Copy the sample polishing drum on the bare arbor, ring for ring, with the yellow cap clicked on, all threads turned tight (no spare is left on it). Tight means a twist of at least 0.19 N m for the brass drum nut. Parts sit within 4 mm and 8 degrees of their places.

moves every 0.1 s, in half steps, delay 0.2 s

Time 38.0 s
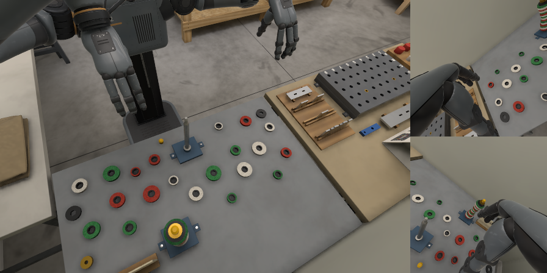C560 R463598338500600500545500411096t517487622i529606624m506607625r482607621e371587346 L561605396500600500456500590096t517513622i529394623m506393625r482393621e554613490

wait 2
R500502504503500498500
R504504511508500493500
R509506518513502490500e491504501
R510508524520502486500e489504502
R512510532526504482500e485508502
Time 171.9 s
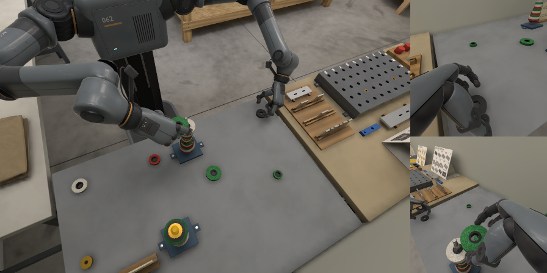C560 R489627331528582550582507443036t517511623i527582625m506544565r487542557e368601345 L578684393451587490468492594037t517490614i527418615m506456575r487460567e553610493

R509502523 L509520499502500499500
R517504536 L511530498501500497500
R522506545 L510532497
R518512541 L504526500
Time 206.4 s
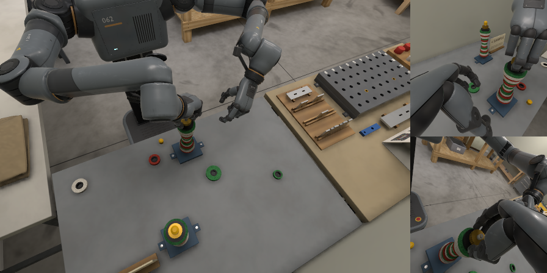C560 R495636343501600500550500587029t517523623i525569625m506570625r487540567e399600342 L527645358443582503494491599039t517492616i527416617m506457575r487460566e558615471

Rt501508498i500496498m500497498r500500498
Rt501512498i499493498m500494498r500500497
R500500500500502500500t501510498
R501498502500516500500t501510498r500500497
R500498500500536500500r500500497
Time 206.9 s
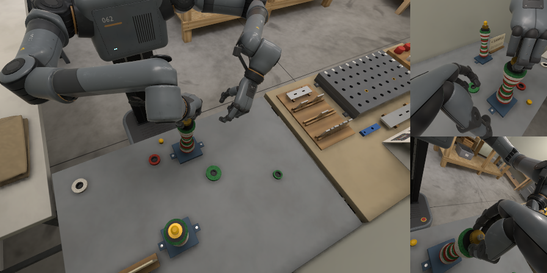C560 R494636344500600500545500589026t517525623i525567625m506569624r487541564e402600343 L526645358443582503494492599039t517492616i527416617m506457575r487460566e558615471

R502498499500564500500e440486494
R502498499500588500500r500500497
R502498499499600498500t500511497m500494498
R502498499499602498500t500512497i499493498r500500497
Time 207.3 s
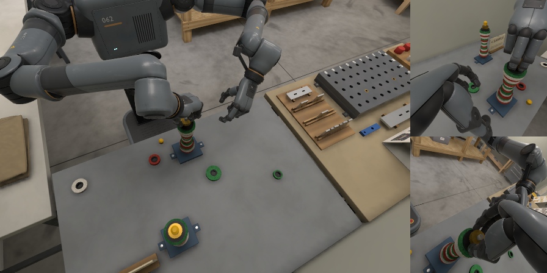C560 R495636344499600500573501568026t517525623i525567625m506568625r487541561e395599342 L526645358443582503494492599039t517492616i527416617m506457575r487460566e558615471

R502498499501598497500r500501497e451454511
R502498499501596497500
R502498499499596498500
R502498499500598500500r500501499
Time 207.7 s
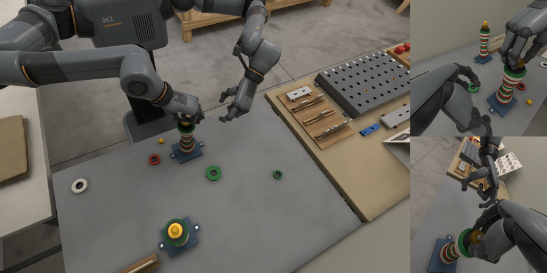C560 R495636344499600500600501510026t516525623i525567625m506568625r487541558e382591343 L526645358443582503494492599039t517492616i527416617m506457575r487460566e558615471

R502498499500602500500
R503498498500604500500e558478503
R501498497499602498500
R501498497499598498500t502510498i500494499m500495498
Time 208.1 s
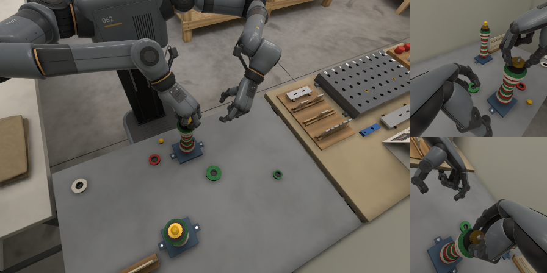C560 R496636344499600500575501433026t516525623i525567625m506568625r486542556e385586344 L527645358443582503494491599039t517492616i527416617m506457575r487460566e558615471

R500496500500578500500t501504499i500498499m500498499e570484512
R500496500500552500500t500499500i500501500m500501500
R498498501498514501500i500501500m500501500
R497498502498480501500t500498500i500502500m500502500
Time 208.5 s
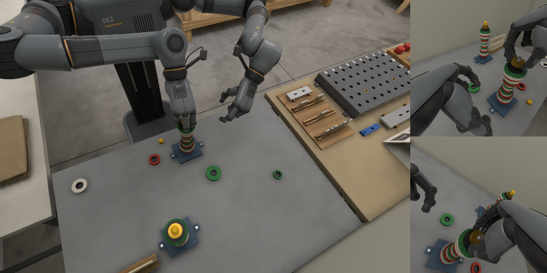C560 R496636343500600500524500403026t516524623i525567625m506569625r486542556e400583346 L527645358443582503494492599039t517492616i527416617m506457575r487460566e558615471

R498500501501446502500t500498500i500503500m500502500
R498502501503418501500t500497500i500503500m500503500e428512490
R496502500500402500500t500498500
R497500502499398498500t500499500i500503500r500499503
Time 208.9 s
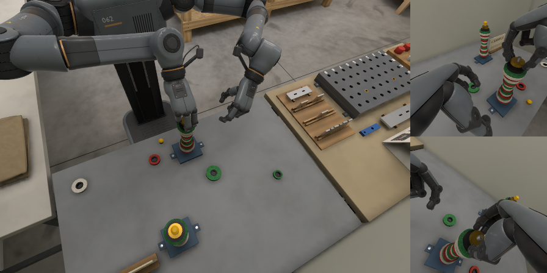C560 R496636343499600500541500409032t516522623i526569625m506571625r486542556e398583345 L526645358443582503494492599039t517492616i527416617m506457575r487460566e558615471

R497498502502398499500r500498506
R498498501502398499500r500498507e461512500
R499500498501402497500r500499506
R499500498501404497500t501500501r500500504
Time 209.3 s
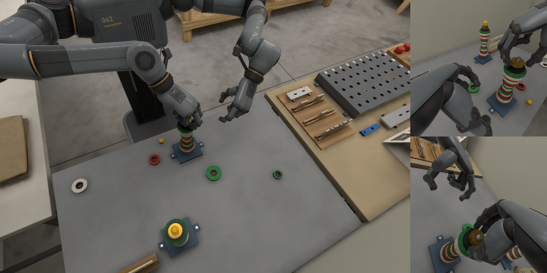C560 R495636344499600500592501462036t516521623i526573625m506573625r487541560e383587344 L526645358443582503494492599039t517492616i527416617m506457575r487460566e558615471

R499500498502402499500r500500503e523552488
R498500501500400500500t501500500
R498502501502398499500
R500500500503398501500
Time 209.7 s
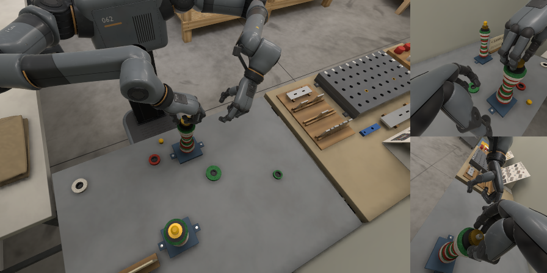C560 R495636343500600499595501532036t517520624i526573625m506573625r487540566e383593343 L526645358443582503494492599039t517492616i527416617m506457575r487460566e558615471

R499500503503412501500t500505500i499494500m500494500
R499498503500438500500
hold
R498498501501508502500t500501500i500499500m500499500
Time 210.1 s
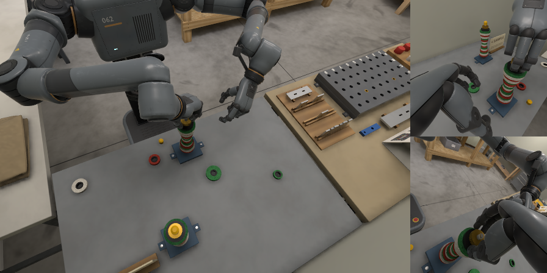C560 R495636343501600500553500585031t517522623i526570625m506571625r487540566e398601342 L527645358443582503494491599039t517492616i527416617m506457575r487460566e558615471

R498500501501544502500t500505499i500497499m500497499r500500499
R500500500500576500500t501510498i500495499m500495498r500500497e429484494
R501500502500594500500t502513497i500494498m500493497
R501498502499600498500r500500497
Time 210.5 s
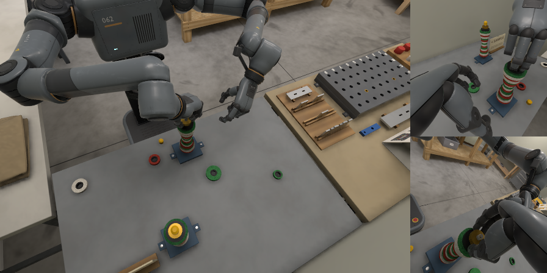C560 R495636344500600500566501575028t516524624i525568625m506569625r487540566e398601342 L527645358443582503494492599039t517492616i527416617m506457575r487460566e558615471

R503498501501602497500t502513497i499492498m500492497r500500497
R503498501501598497500m500493498e460456510
R503498501501596497500t501512497r500500497
R503498501499596498500r500500497
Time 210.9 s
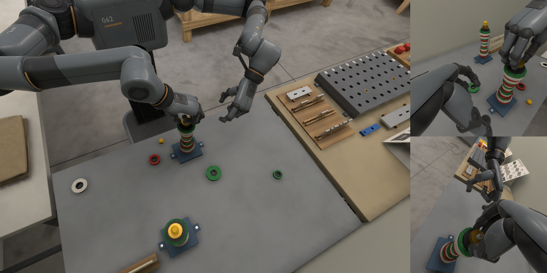C560 R495636344499600500599501511026t517525623i525567624m506568624r487540562e383594343 L526645358443582503494492599039t517492616i527416617m506457575r487460566e558615471

R503498501499598498500
R503498501500602500500
R503498501500604500500t501513497i499494499r500501498e565476503
R503498501500602500500
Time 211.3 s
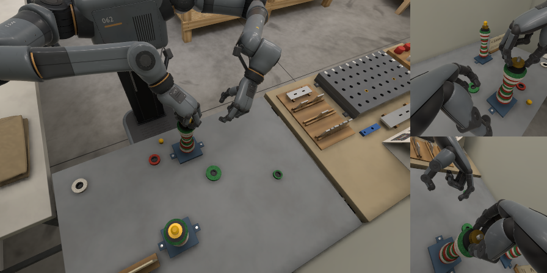C560 R495636343499600500582500443026t517525623i525567624m506568625r487540559e383588344 L526645358443582503494492599039t517492616i527416617m506457575r487460566e558615471

R502498499500592500500
R502498499500568500500t502513497r500502499
R500498500498542501500
R500498500498520501500
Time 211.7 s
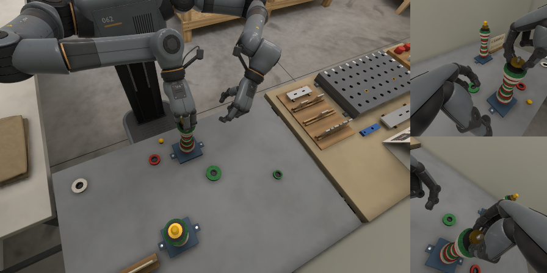C560 R496636343500600500526500403026t516525623i525567625m506568625r487541557e398585345 L526645358443582503494491599039t517492616i527416617m506457575r487460566e558615471

hold
hold
R500498500501486502500t502509499i500496499m500495499
R500498500501466502500t500502500i500499500m500499500e469496495
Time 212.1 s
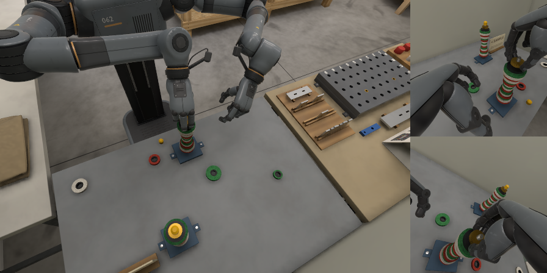C560 R496636343500600499513499401026t516525623i525567625m506568625r486543556e403585346 L526645358443582503494492599039t517492616i527416617m506457575r487460566e558615471

R498498501502438499500t500499500i500501500m500501500
R499498503500414500500t499499500i500502500m500502500
R497500502500402500500t499498500i500503500m500502500e421516494
R497500502500398500500t500498500i500503500m500502500
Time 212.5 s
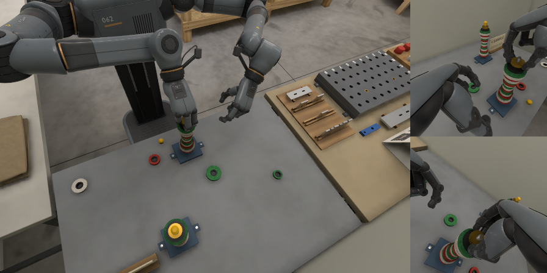C560 R496636343500600500537500407028t516523624i525567625m506569625r486543556e397585345 L527645358443582503494492599039t517492616i527416617m506457575r487460566e558615471

R496500500502398499500t500496500i500503500m500504500
R497500499502400499500t500498500i500504500r500499503
R497502499502402499500t500499500r500499505
R500502500502404499500t501501500r500499505
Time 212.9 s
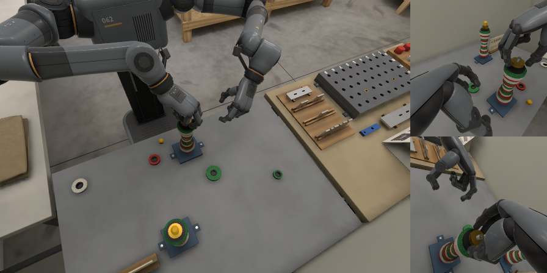C560 R495636344499600499590501457034t516521624i526571625m506571625r486543556e382588344 L526645358443582503494492599039t517492616i527416617m506457575r487460566e558615471

R500500500502404499500r500499505e529548490
R498500501502400499500r500499505
R497502502501398502500i500499500r500499504
R498502501501400502500t500502500i500498500m500498500r500499503
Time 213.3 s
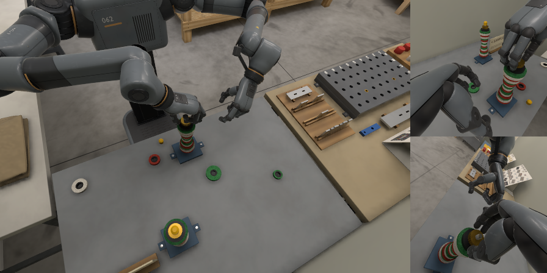C560 R495636343500600499593500536037t517520624i526574625m506574625r487541563e383595342 L526645358443582503494492599039t517492616i527416617m506457575r487460566e558615471

R499500503503418501500t500506500i499494500m500494500
R500500504503444501500i499494500
R499500503501480502500t500505500i499494500m500494500
R498500501501514502500t500503499i500498499m500498499
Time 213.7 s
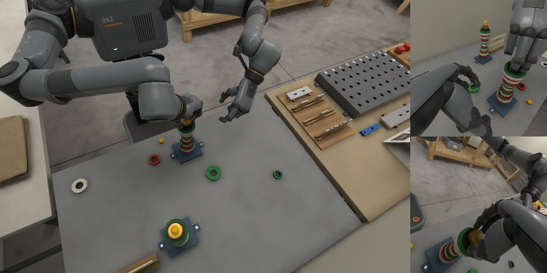C560 R495636343501600500552499585030t517524624i526570625m506570625r487540566e398602342 L527645358443582503494491599039t517492616i527416617m506457575r487460566e558615471

R498500501499550503500t500509498i500497499m500497498r500500498e455490495
R500500500499580503500t501513496i500495498m500494497r500500497
R501498502500596500500t502513497i500494499
R501498502501602497500t502513497i499493498m500493498r500500497
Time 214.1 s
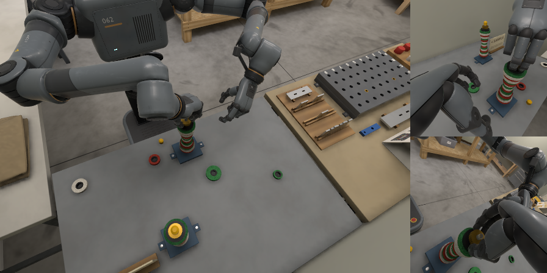C560 R495636343500600499568501573027t516525624i525568625m506569625r487540565e397602342 L526645358443582503494492599039t517492616i527416617m506457575r487460566e558616471

R501498502501600497500r500500497e441456507
R503498501501596497500
R503498501499596498500r500500497
R503498501500598500500
